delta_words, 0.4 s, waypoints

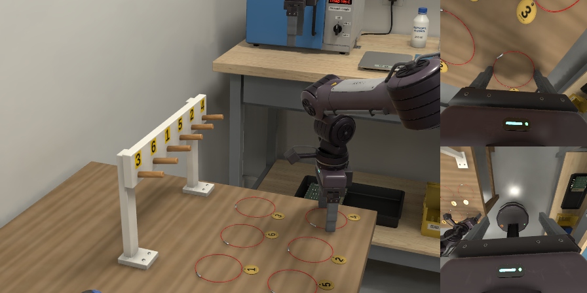R 187 331 1438, 0 100 0, 27 0 96, 110. L 238 655 1121, 0 100 0, 1 0 100, 90. Camera 667, 0 40 92, 100 0 0

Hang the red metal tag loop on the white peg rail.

R left 1 tipaway 0 L right 1 up 10 tipaway 0 close 3
